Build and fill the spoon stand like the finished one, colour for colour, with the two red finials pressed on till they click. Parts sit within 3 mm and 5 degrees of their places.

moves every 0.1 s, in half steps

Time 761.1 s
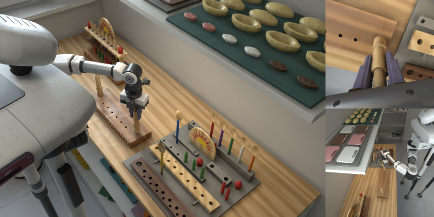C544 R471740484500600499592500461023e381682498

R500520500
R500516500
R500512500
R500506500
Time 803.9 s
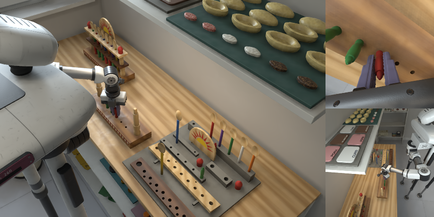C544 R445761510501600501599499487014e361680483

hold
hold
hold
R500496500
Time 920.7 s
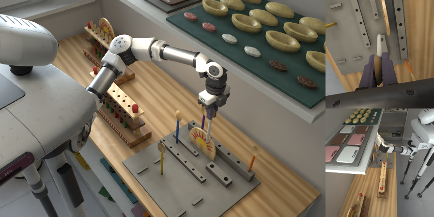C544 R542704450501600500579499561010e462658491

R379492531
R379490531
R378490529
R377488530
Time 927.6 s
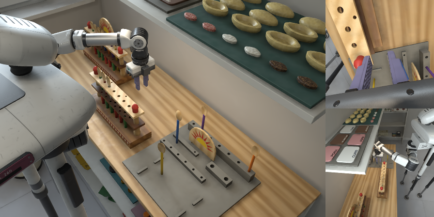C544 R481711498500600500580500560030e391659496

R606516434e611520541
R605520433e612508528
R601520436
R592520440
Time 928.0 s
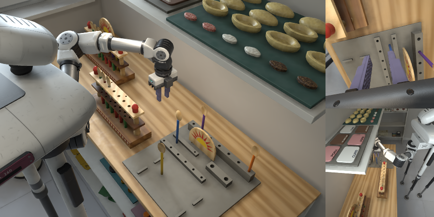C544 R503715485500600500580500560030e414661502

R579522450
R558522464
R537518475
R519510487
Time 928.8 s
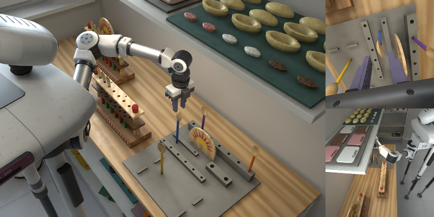C544 R517720476500600500580500560030e430661503

R499502502500494500500
R499504502500486500500
R500506500500484500500e502506501
R500508500500486500500e504520506
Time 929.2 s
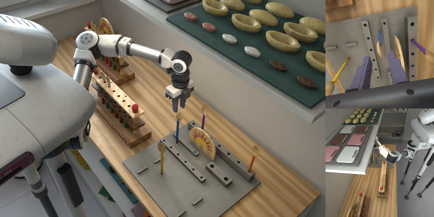C544 R517720476500600500575500566030e430662503

R500518500e504534511
R500532500e504534511
R500550500
R500560500
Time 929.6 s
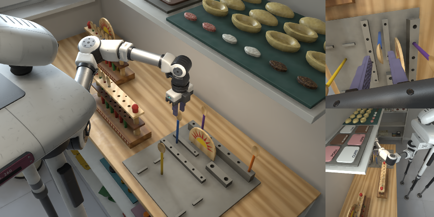C544 R517727476500600500573500568030e431668505

R500556500
R500544500
R500528500
R500514500
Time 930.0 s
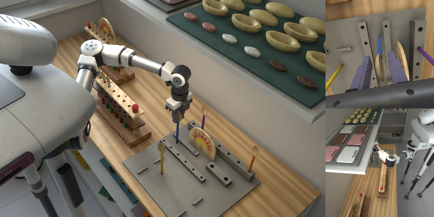C544 R517736476500600500573500568030e431673506

R500506500
hold
hold
R500500500500500500471
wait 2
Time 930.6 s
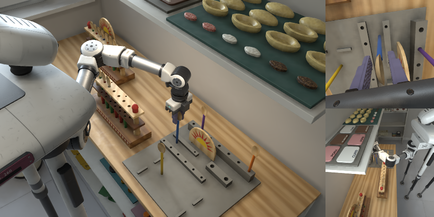C544 R517737476500600500573500568030e431673506

hold
hold
hold
hold
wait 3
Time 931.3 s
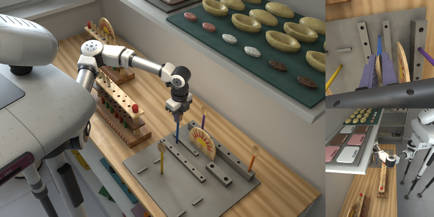C544 R517737476500600500573500568010e431673506

R500480500
R500460500500498500500
R494442499500490500500
R482432496500480500500
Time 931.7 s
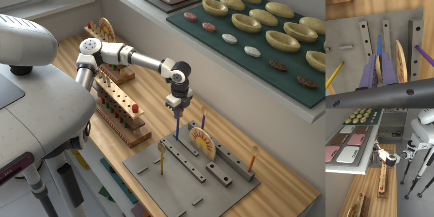C544 R517730476500600500571500570010e430669505

R453430488500462500500
R423432481500444500500e429456488
R403438476500428500500e414480492
R399446477499418502500e407480487
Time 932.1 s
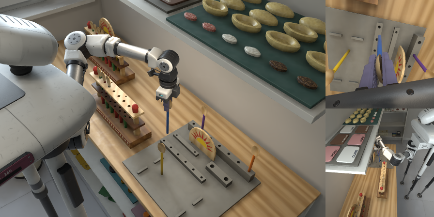C544 R503716472501600500541499591010e417662503

R401454477499414502500e408478481
R406456480499412502500e411484478
R409458483499412502500e410482471
R411460489499412502500
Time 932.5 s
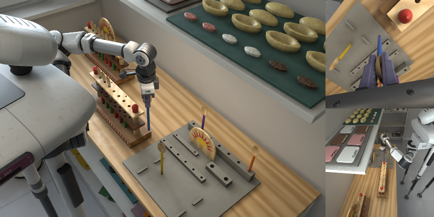C544 R483706468501600501479500598010e398658498

R414460497499414502500e407486458
R415458508498414499500e409500455
R423460529498412499500e408494446
R431460550499412502500e419486442
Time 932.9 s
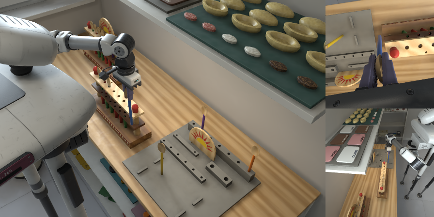C544 R466698470501600500426500567010e378655487

R442462566499412502500e439504460
R448466577500414500500e451504463
R454472589500414500500e462498468
R458476595501414503500e475498478
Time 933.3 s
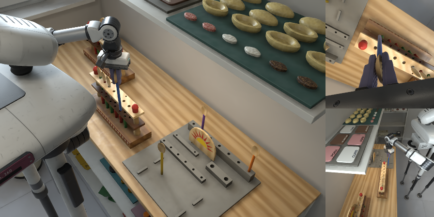C544 R454690485500600500401500510010e367655478

R462486604502416501500e488500488
R468498611502420501500e495504498
R473506604502434501500e501502503
R479512587502448501500
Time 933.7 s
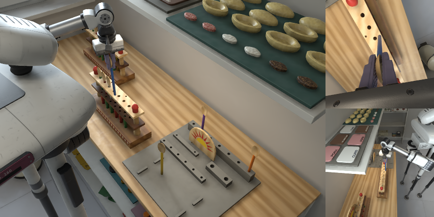C544 R447689507500600500411500455010e365656477

R486514566502466501500
R490514546500478500500
R496510524
hold
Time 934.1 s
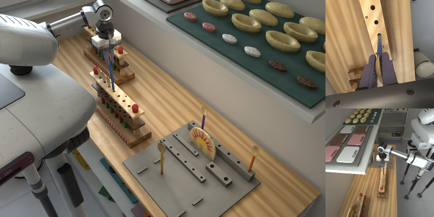C544 R444692517500600499421500439010e366655478

hold
hold
hold
R501504498
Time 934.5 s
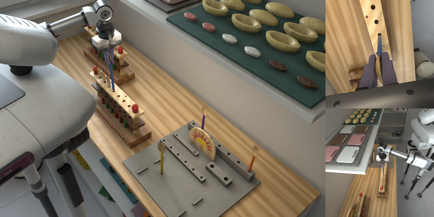C544 R444692517500600500420500440010e366655478

R502508496
R501512498
R502516501
R502526501
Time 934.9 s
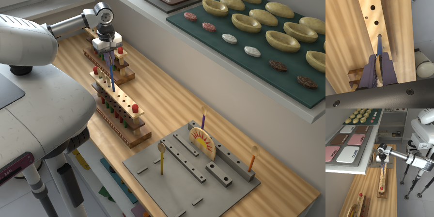C544 R445695517500600500420500440010e366656478

R500536500
R498546499500502500500
R500552500
R500550500
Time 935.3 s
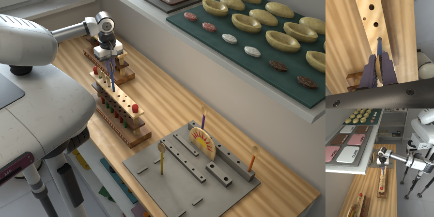C544 R445704517500600500420500440010e364660479

R500546500
R500536500
R500528500
R500528500
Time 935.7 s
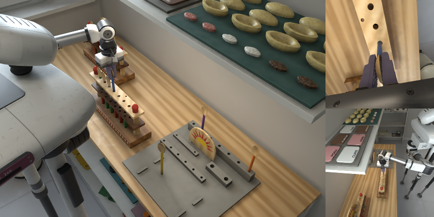C544 R445712517500600500420500440010e363664480

R500534500
R500544500
R500552500
R500552500
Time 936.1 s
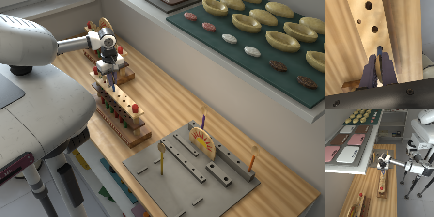C544 R445721517500600500420500440010e362667480

R500548500
R500538500e496524505
R500528500
R500516500
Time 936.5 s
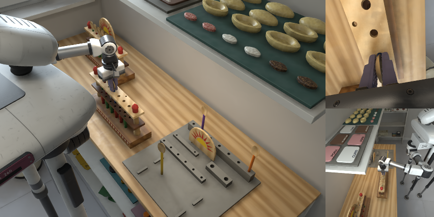C544 R445729517500600500420500440010e361672481

hold
hold
R500500500500500500513
hold
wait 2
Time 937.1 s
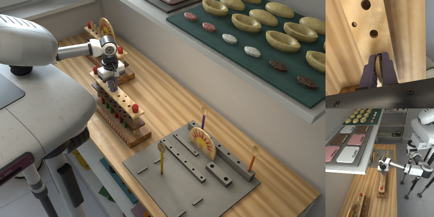C544 R445729517500600500420500440017e361672481

hold
hold
R500490500
R500470500
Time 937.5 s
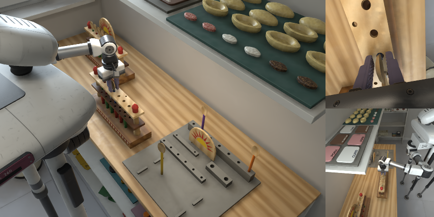C544 R445727517500600500420500440023e361672481

R500448500
R500436500
R503430497
R512432492
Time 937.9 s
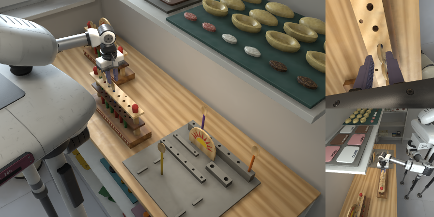C544 R445714516500600500420500440023e362666480

R533442480500500500507
R560458463
R585476448
R599490439e568474539
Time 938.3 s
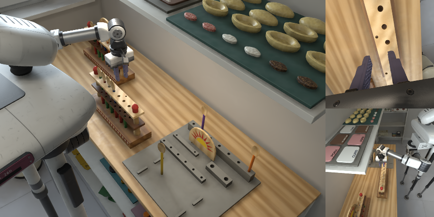C544 R459706508500600500420500440030e370658483

R605500437e579500553
R606506435500502500500e588512557
R604508435e594504549
R604508435e601502543
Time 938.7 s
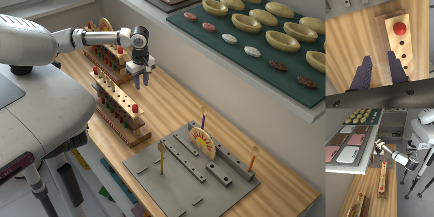C544 R481707495499600500419500441030e389658494

R606508435e608514542
R606510435499502497500e613508531
R605510437e611494517
R604508435e616486506
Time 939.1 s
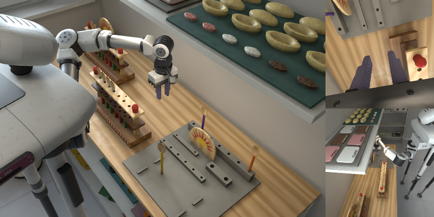C544 R503709482500600500419500442030e412658501

R604508435500502500500e617488498
R606508435e619492489
R605508437e617498482
R603508436501502498500e614500476
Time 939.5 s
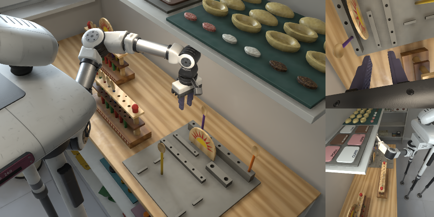C544 R525711468499600500418499442030e437657499

R604510435e612502469
R606510435e611506462
R606510435e608510454
R605510437e605514446
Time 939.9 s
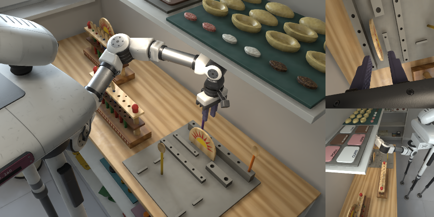C544 R547713455500600500418500443030e462658492

R603508436501502498500
R606508435
R606510435
R604514439
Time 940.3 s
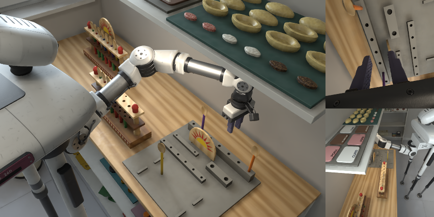C544 R570715441500600500417500444030e483661477

R595516444498502499500
R584516450
R565518461
R547518473501500498500
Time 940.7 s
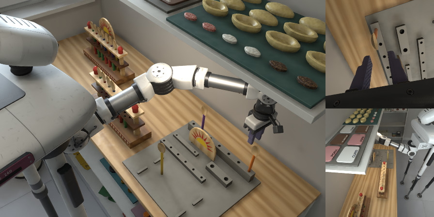C544 R586718431500600499417499444030e499667459

R530514487
R513506495
hold
hold
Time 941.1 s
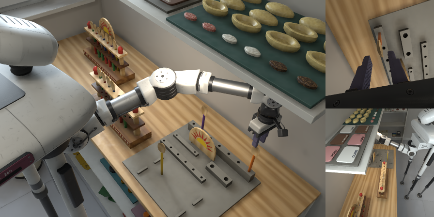C544 R588719430500600500417500444030e502669455

hold
R502516501500494500500
R502534501500488500500
R500556500500490500500
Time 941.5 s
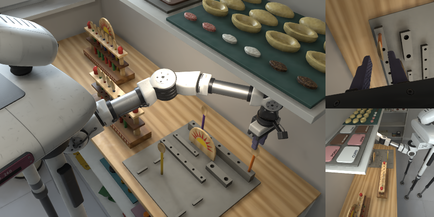C544 R589724430500600500420500440030e502671455

R500564500
R500560500
R500548500
R500530500
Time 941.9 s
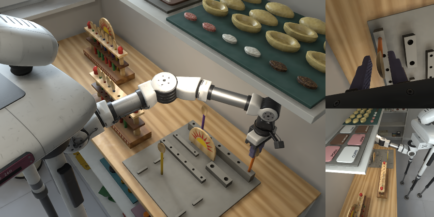C544 R589736430500600500420500440030e502676457

R500516500
R500506500
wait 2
R500500500500500500471
hold
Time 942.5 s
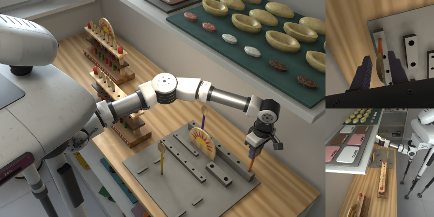C544 R589737430500600500420500440030e502677458

hold
hold
hold
hold
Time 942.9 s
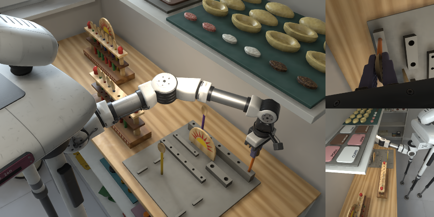C544 R589737430500600500420500440010e502677458

hold
hold
R500480500
R500458500
R500444500
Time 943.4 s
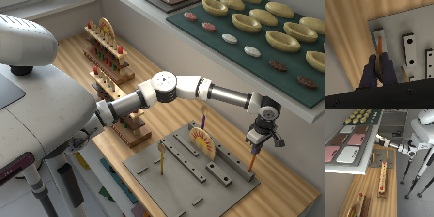C544 R589731430500600500420500440010e502675457

R500440500
R500440500
R500440500
R495440502
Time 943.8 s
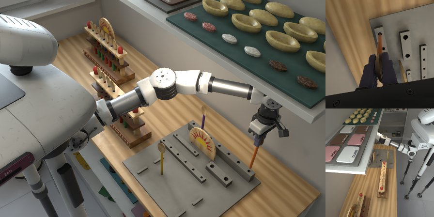C544 R589719430501600500420500440010e502669455

R485438504
R459442514
R428450525
R401462535
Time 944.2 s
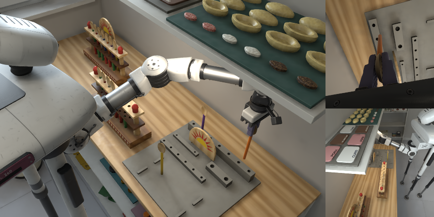C544 R578708433501600500420501440010e495662462

R386476539
R380486538e406472592
R378490538e402478583
R377490539e397480574
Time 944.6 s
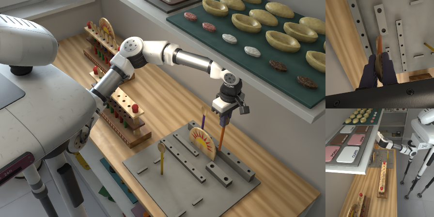C544 R553704441501600500420501440010e475655481

R377492539e401506574
R377492539e401518570
R378492542e395512558
R377492539e387502546
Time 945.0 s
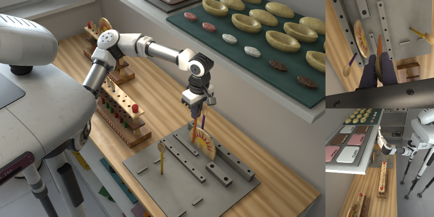C544 R528702449501600500420501440010e453655495

R377490539e383504537
R377490539
R378486542e370498516
R382478544
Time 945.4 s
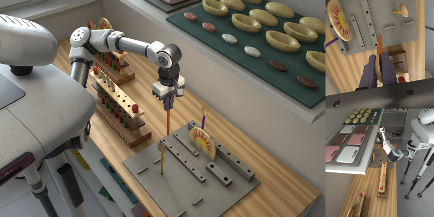C544 R502700457501600500420501440010e427656500

R384470544
R387464548
R389458551e375512481
R391460557e368496461
